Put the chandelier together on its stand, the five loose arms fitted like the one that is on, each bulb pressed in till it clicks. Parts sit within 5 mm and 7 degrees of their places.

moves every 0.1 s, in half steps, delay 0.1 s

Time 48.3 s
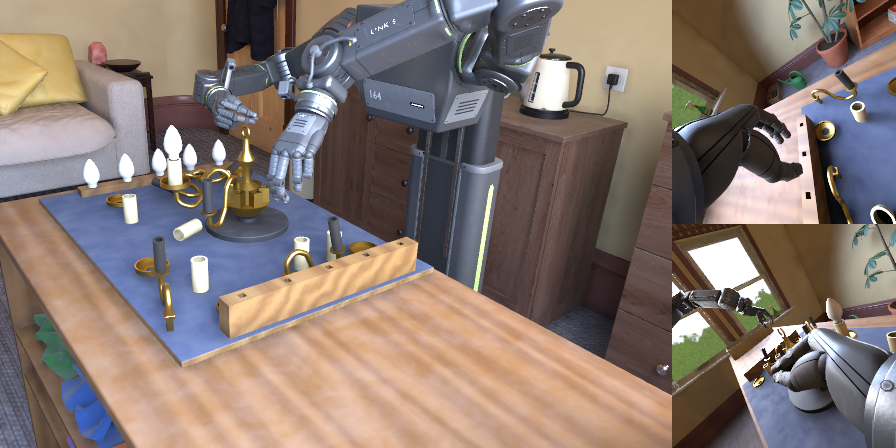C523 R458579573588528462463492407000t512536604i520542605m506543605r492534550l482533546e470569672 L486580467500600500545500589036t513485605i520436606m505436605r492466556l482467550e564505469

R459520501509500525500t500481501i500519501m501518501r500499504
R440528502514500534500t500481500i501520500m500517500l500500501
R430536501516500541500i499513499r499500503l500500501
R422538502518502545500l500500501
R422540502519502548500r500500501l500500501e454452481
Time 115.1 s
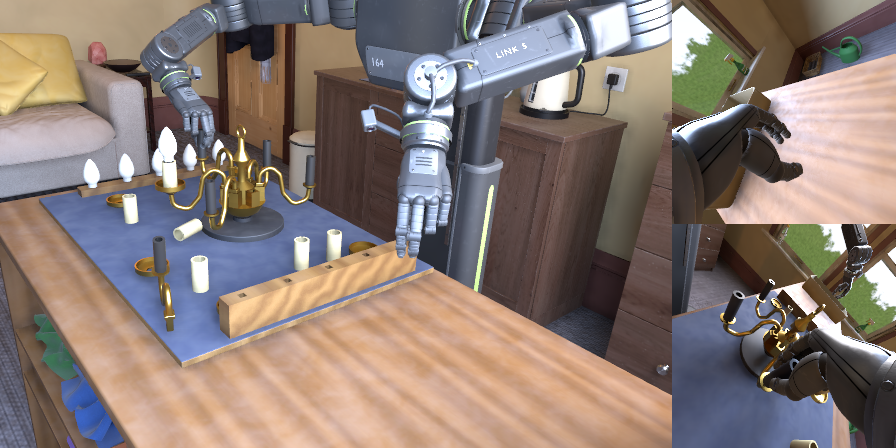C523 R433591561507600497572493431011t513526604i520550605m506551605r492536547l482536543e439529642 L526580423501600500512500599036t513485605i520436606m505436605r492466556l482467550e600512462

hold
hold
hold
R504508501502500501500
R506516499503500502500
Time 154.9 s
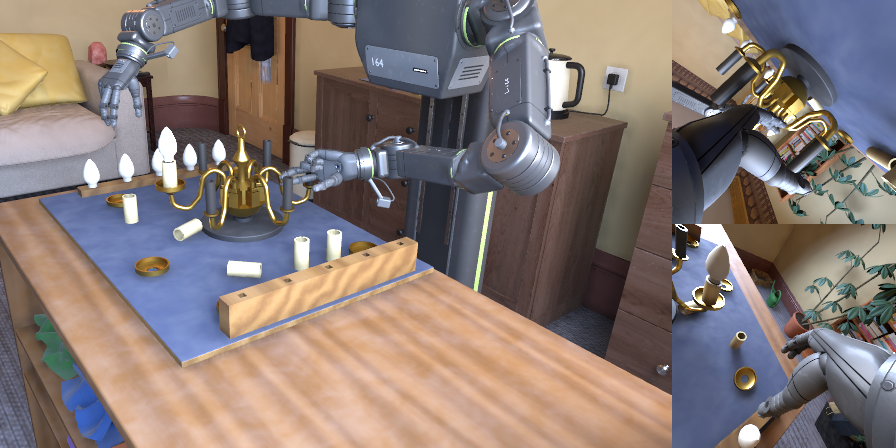C523 R392580566500600500461500408073t512497605i520582606m505582605r492534556l482532550e441523648 L489596518431510428571491431075t513504605i520416605m506416605r492467555l482467550e576566474

L541498484544492483500t500494501i500504501m500504501l500500499
L535508487548490481500t500504499i500500499m500501500l500500501
L533510488548490481500
L531512489546490480500e530472485
L531512486546490480500e530468485
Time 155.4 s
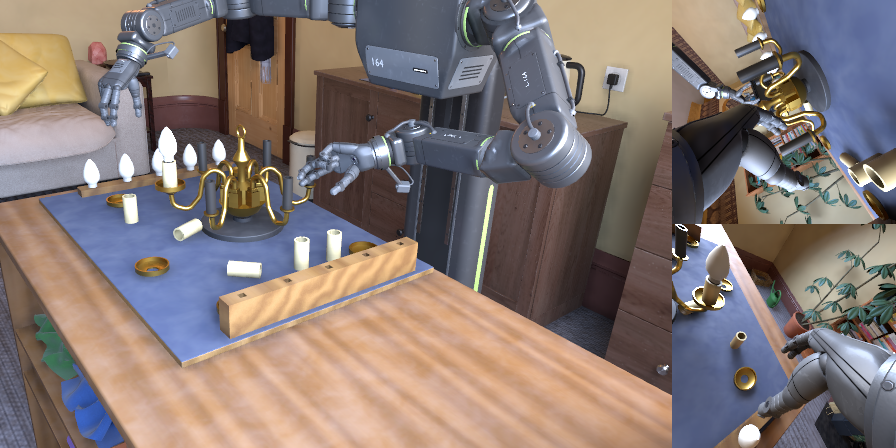C523 R392580566500600500461500408073t512497605i520582606m505582605r492534556l482532550e441523648 L497596514438538431575502434070t513501605i520419605m506419605r492467555l482467550e586561471

L531514486547488479500t500501500e530468485
L533514488547488479500e531468486
L533514488546486477500
L531514486546486477500
L531514486544484476500
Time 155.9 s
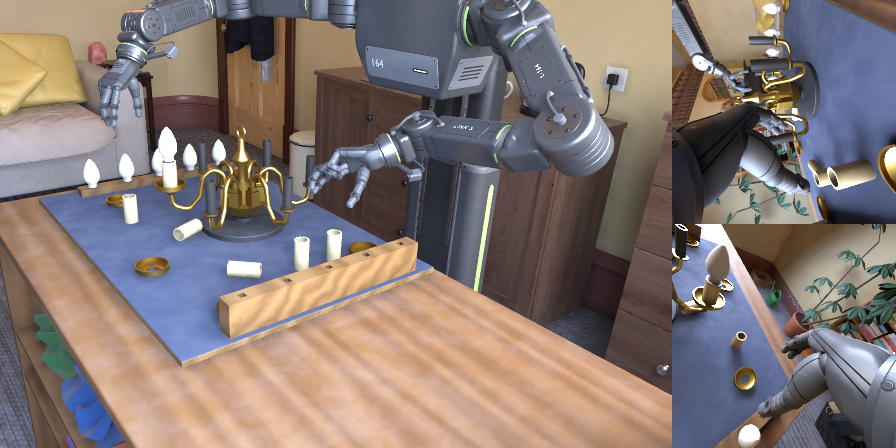C523 R392580566500600500461500408073t512497605i520582606m505582605r492534556l482532550e441523648 L503600512450566444581511442073t512504604i520418605m506418605r492467555l482467551e592555468

L530514485544484476500
L530514485543482475500
L530516485543482475500
L530516485541480474500
L530516485541480474500
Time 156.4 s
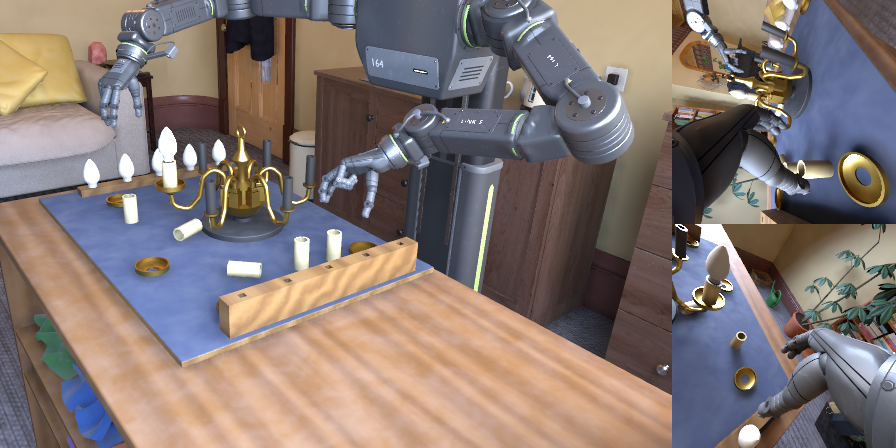C523 R392580566500600500461500408073t512497605i520582606m505582605r492534556l482532550e441523648 L509603510469587462588512455073t513504604i520418605m506418605r492467555l482467551e597549466

L530516485539480472500
L530518485539480472500
L528524487538480474500e511472493
L528530487537482476500
L523538490529486479500
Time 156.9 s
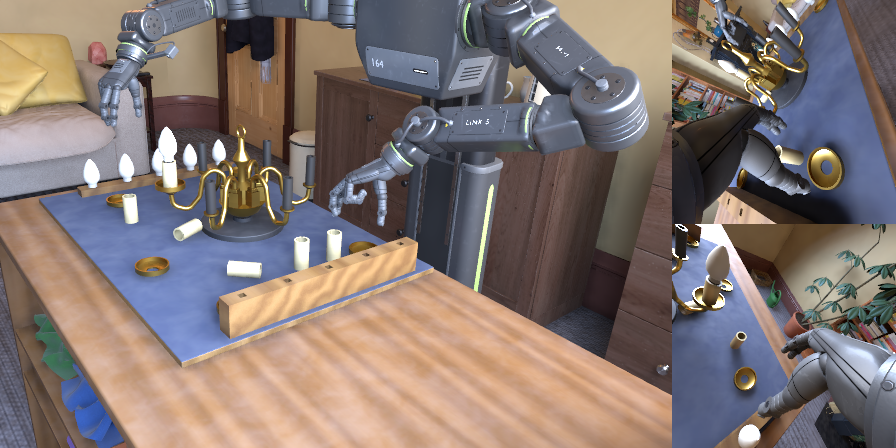C523 R392580566500600500461500408073t512497605i520582606m505582605r492534556l482532550e441523648 L516608508490598485595506470073t513504604i520418605m506418605r492467555l482467551e601544465

L516542492522490484500
L511532496
hold
hold
L503502500
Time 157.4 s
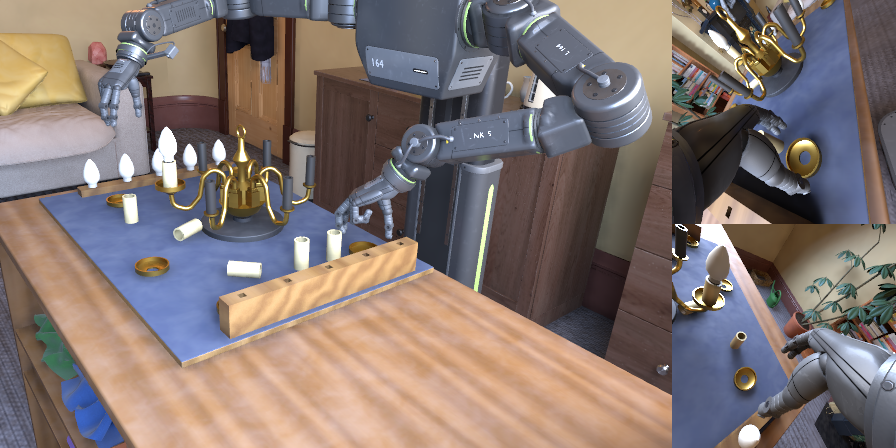C523 R392580566500600500461500408073t512497605i520582606m505582605r492534556l482532550e441523648 L519614507500600500597500477073t513504604i520418605m506418605r492467555l482467551e601543465

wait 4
L502500501
hold
L500500500
hold
hold
hold
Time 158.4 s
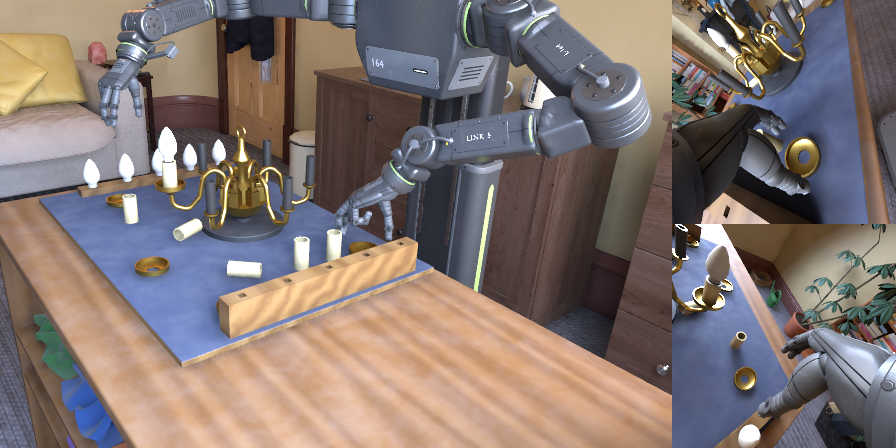C523 R392580566500600500461500408073t512497605i520582606m505582605r492534556l482532550e441523648 L519615507500600500597500477073t513504604i520418605m506418605r492467555l482467551e601543465

hold
L502518501
L502536501t500497500i500504500m500503500
L502548501t500494500i500506500m500505500
L502548501i500506500m500505500
L502532501t500495500i500506500m500505500
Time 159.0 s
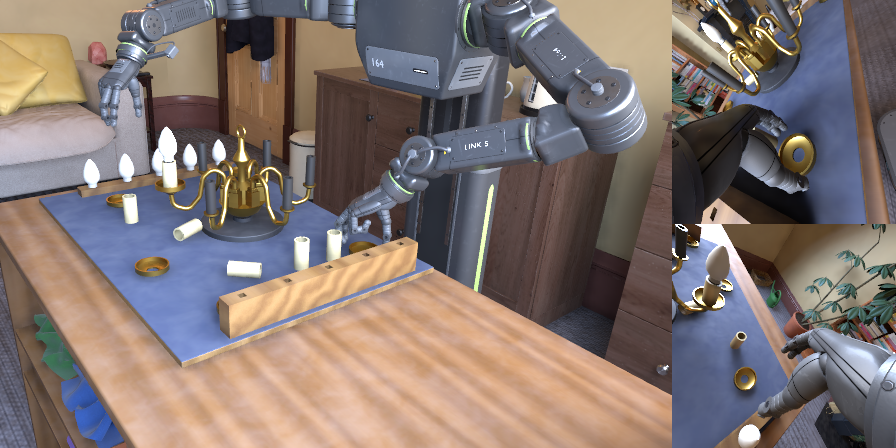C523 R392580566500600500461500408073t512497605i520582606m505582605r492534556l482532550e441523648 L519620507500600500597500477064t513499604i520423605m506422605r492467555l482467551e600545466

Lt500495500i500506500m500505500
L503506500t500495500i500506500m500505500
Lt500495500i500506500m500505500
Lt500499500i500501500m500505500
Li500501500m499500500
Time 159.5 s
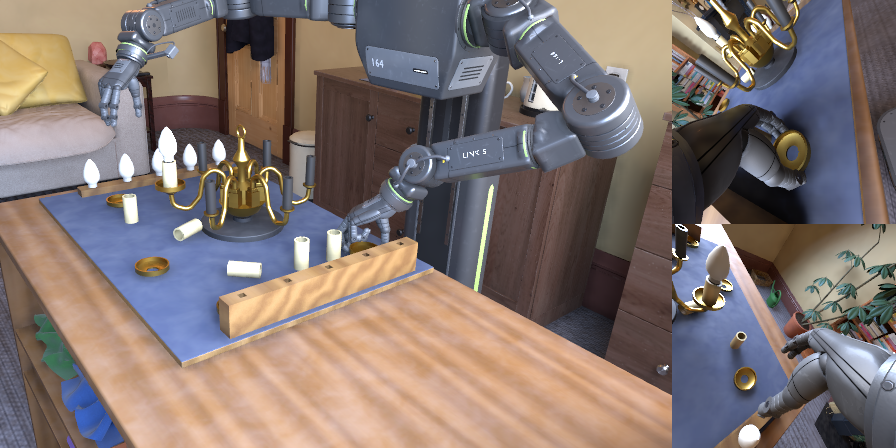C523 R392580566500600500461500408073t512497605i520582606m505582605r492534556l482532550e441523648 L519623507500600500597500477053t513495604i520429605m506429605r492467555l482467551e600548466

Lt500494500i499503500m500501499l500500499
Lt501488500i499505500m500503499r500499498l500500498
Lt501485499i499507500m500506499r500500497l501500498
Lt501487500l501500498
L502496501i500508500r500500498l501500498
L502480501t500487499r500500498l500500498
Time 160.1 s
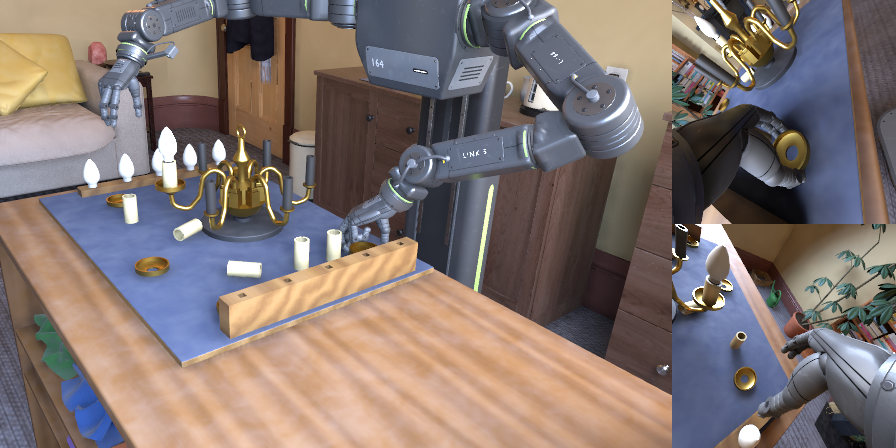C523 R392580566500600500461500408073t512497605i520582606m505582605r492534556l482532550e441523648 L519623507500600500597500477052t513493605i520429605m505429605r492467552l483467548e600547466

L498456506r500500498l500500498
L487428523
L471406543r500500498l500500498
L458392564500502503500e441484484
L449386575
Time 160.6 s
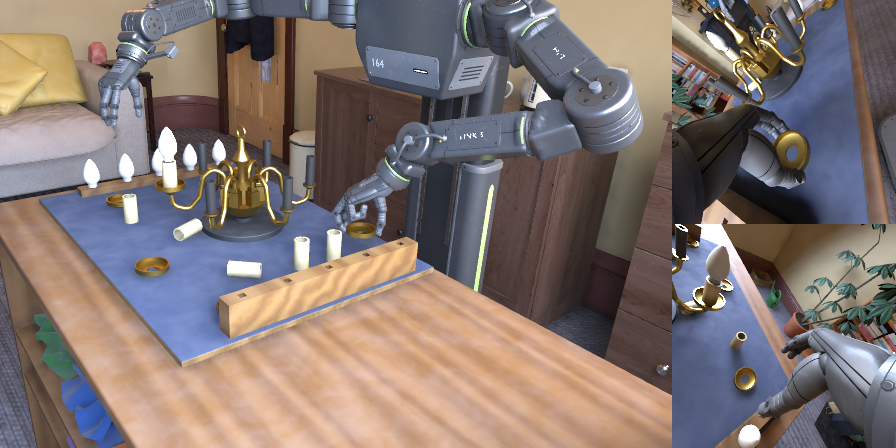C523 R392580566500600500461500408073t512497605i520582606m505582605r492534556l482532550e441523648 L517614509500600500597500477051t512493604i521430605m505429605r492467550l482467546e599545465

L445386584r500499499l500499499
L442392590499504502500
L438400596
L433410602e338494515
L429428607500504503500t501487499r499499499l500499499e333492532
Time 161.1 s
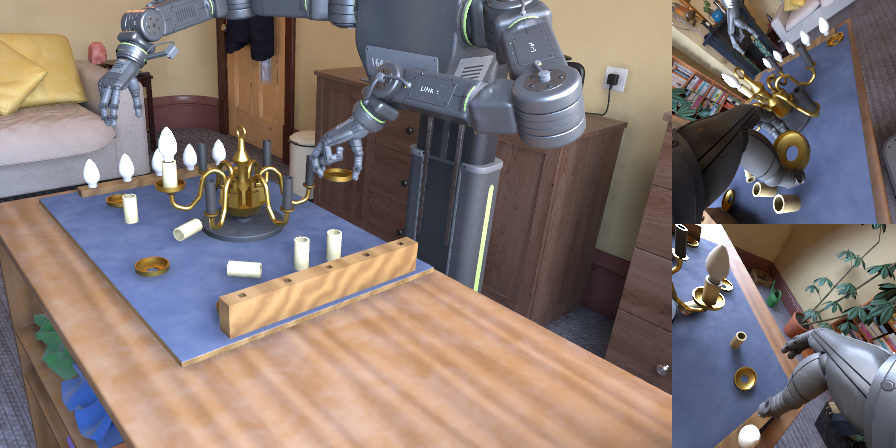C523 R392580566500600500461500408073t512497605i520582606m505582605r492534556l482532550e441523648 L505593525499600499597501476051t512493604i521430605m505429605r492466548l482466544e578544463

L430446605e335472541
L446482585e376480538
L466510557e423498534
L484522530i498507499r500499499
hold
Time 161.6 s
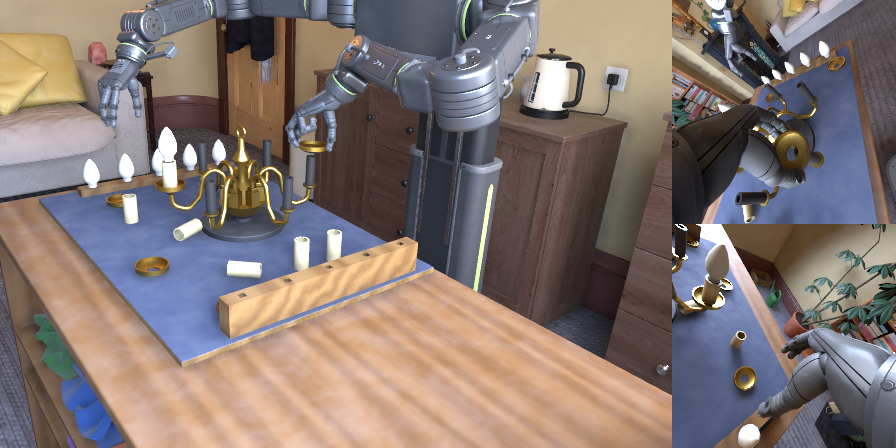C523 R391580567500600500461500408073t512497605i520582606m505582605r492534556l482532550e441523648 L492585544498600499597501474051t512493604i521430605m505429605r491465547l482465543e550541469

hold
hold
hold
hold
L503502500
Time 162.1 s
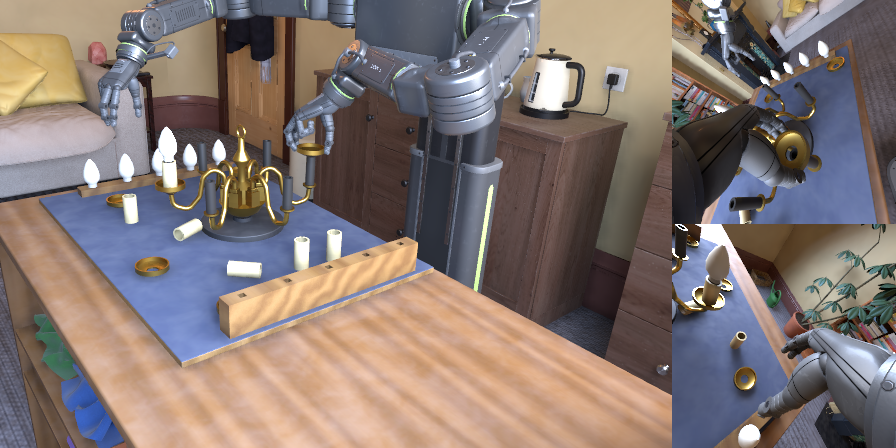C523 R392580566500600500461500408073t512497605i520582606m505582605r492534556l482532550e441523648 L491586545498600500597502474051t512493604i520430605m505429605r491464547l482465543e548543471

L504504501
L504508501
L503512500
L503514500
L503514500
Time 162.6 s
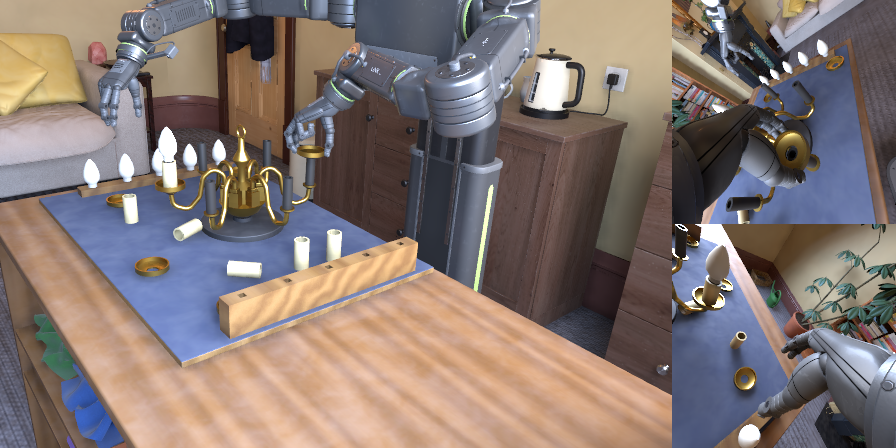C523 R392580566500600500461500408073t512497605i520582606m505582605r492534556l482532550e441523648 L491588545498600500597502474051t512493604i520430605m505429605r491464547l482465543e548543471

hold
hold
hold
hold
L503516500
L502534501
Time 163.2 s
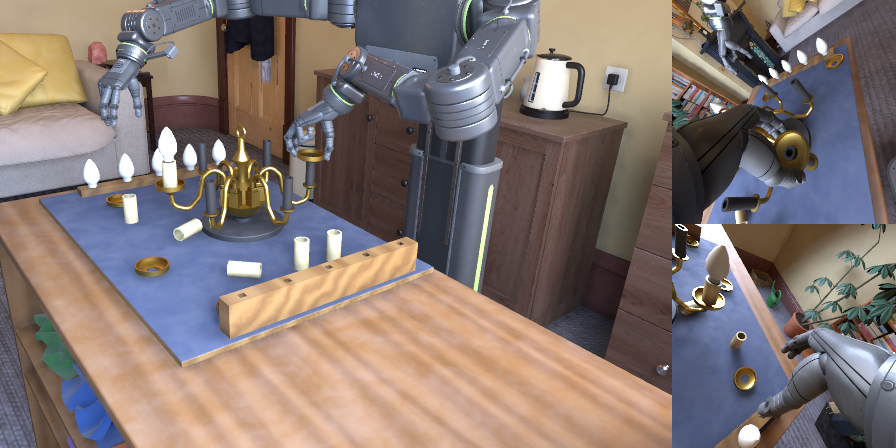C523 R392580566500600500461500408073t512497605i520582606m505582605r492534556l482532550e441523648 L491589545498600500597502474051t512493604i520430605m505429605r491464547l482465543e549545471

L501552498
L501560498
L503556500
L503548500t500490500i500506500m501504500
L503530500t500497500i500502500m500501500e502512504
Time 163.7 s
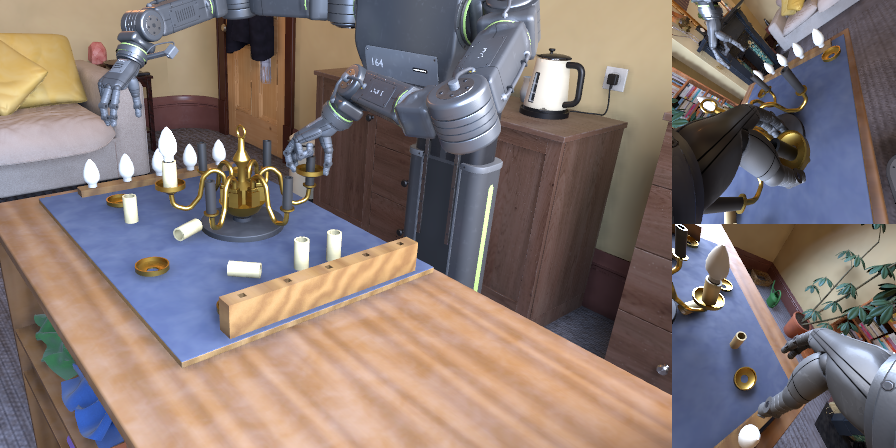C523 R392580566500600500461500408073t512497605i520582606m505582605r492534556l482532550e441523648 L491599545498600500597502474051t512493604i520430605m505429605r491464547l482465543e551550472

L503518500t500501500i500499500m500499500
Lt500501500i499499500
Lt500501500i500498500m500498500
Lt500502500i500497500m500497500
Lt500505500i500494500m500494500r500501501l500500501
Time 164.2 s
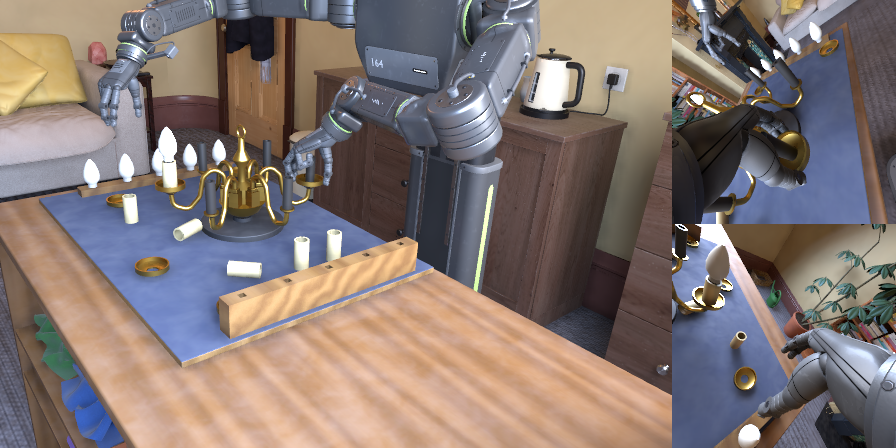C523 R392580566500600500461500408073t512497605i520582606m505582605r492534556l482532550e441523648 L491603545498600500597502474055t512495604i520428605m505428605r491464547l482465543e551552473

Li500494500m500494500r500502503l500500502
Lr500501505l500501503
Lr500501503l501502504
Lr500500502l500501502
R503500500 L503494500r500500502l500500501
